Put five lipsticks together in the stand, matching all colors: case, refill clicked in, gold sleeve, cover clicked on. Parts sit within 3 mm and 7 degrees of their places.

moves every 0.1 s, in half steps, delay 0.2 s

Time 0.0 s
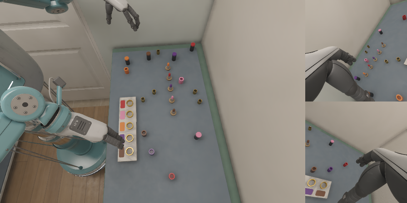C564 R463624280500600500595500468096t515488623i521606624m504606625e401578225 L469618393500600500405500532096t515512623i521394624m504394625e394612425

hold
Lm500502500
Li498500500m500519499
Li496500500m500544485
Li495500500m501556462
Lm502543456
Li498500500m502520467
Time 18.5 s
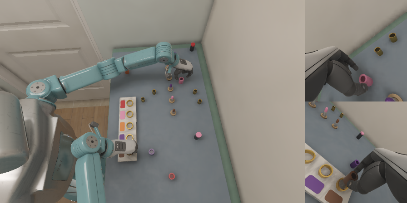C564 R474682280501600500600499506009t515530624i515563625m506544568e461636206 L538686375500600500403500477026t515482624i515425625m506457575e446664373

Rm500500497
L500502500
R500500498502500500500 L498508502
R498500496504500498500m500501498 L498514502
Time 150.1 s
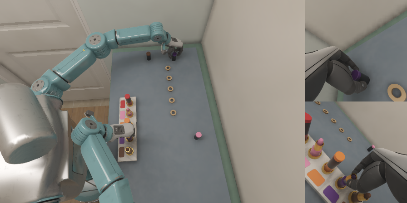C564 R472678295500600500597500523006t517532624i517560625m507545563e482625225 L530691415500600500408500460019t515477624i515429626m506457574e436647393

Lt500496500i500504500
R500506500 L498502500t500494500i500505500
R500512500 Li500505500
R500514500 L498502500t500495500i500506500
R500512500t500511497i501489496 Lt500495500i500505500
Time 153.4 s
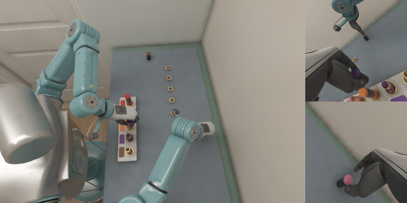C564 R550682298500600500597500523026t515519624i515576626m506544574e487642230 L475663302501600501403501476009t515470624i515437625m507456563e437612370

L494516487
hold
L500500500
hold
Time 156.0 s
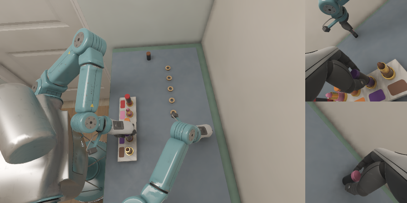C564 R550691298500600500597500523021t515522625i515572625m506544574e488646229 L472678295500600500403500477010t515471624i515436625m507456563e443614361

L499500494503500490500t500502500i500498500
L497500488506500479500t500506500i500494500m500500502e494478468
R500500500 L497502488506500477500t500509500i500491500m500501506
L497506490504500479500m500502507
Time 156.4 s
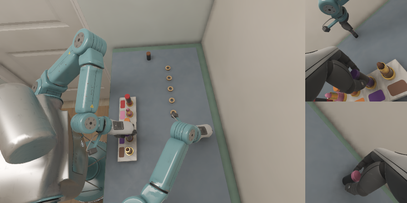C564 R550691298500600500597500523021t515522625i515572625m506544574e488646229 L472678294505600501403505477014t515473624i515433625m507456563e443612358

L500514496503500488500m500501507
L500520498m500500505
L500522500m500499504
L498528500m499500503
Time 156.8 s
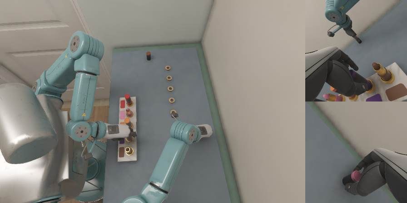C564 R550691298500600500597500523021t515522625i515572625m506544574e488646229 L472679293517598504404518477025t515481624i515425625m507457570e443611354

L500530500m499500505
L498530502
L498530502m500501507
Lm500501508
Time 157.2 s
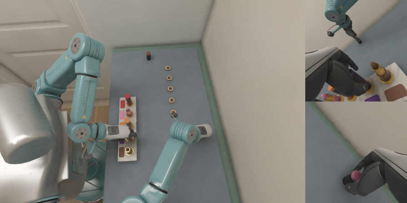C564 R550691298500600500597500523021t515522625i515572625m506544574e488646229 L472680293519598504405520477026t515482624i515425625m506457568e444612353

hold
Lm500501509
Rt500505500i500498501 L498528500m500500510
R504502502t500507500i500496501 L498516502
R504504502i500495500 L498500502m499500511
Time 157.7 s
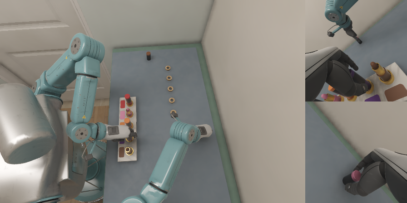C564 R550691298500600500597500523020t515523625i515572625m506543574e488646229 L472680293519598504405520477026t515482624i515425625m506457569e444612353

Rt500506500i500493500 L500488502m499499510
Rt500505500i500493500 L500478500m499498509
Rt500502500i500496500 L500472500
Rt500505498i501494498 L500466500m500499498
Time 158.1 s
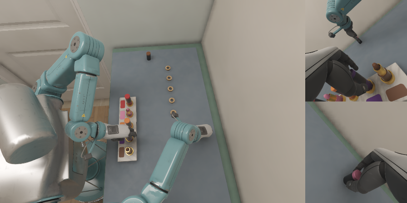C564 R550691298500600500597500523011t515529625i515567626m506543574e488646229 L472678293517598504404518477026t515482624i515425625m506458578e443611354

Rt501512496i502488496m500500497 L500460502m500499495e481480508
Rt501517494i502485494 L503456506
Rm500500497 L505466530500500502500m500500497
R498498500i502485495m500500497 L508478557500502504500
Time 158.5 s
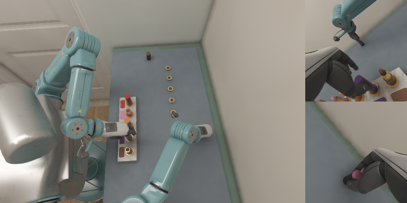C564 R550691298500600500597500523010t515530624i516565625m506544573e488646229 L472670293517598504404518477027t515482624i515425625m506456577e440608356

R491478505t502516495m500500497 L513490585498504504500m501501498
R475454509m500500497 L517494601498504504500
R446442518 L516498609500504504500e448536610
R422442527m500500497 L516502609500504504500e441540601
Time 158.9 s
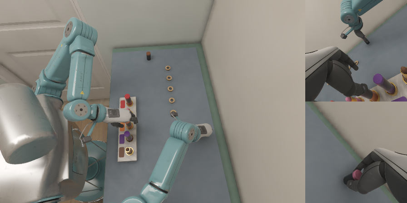C564 R548686299500600500597500523009t515531624i515565625m506544569e488644229 L475666310515599503403515479026t515482624i515425625m506457574e433611375

R407448532 L518504609500504504500e436546594
R401456533 L518504609500504504500
R397464536m500500497 L518504611500504504500
R397466536 L518504609500504504500
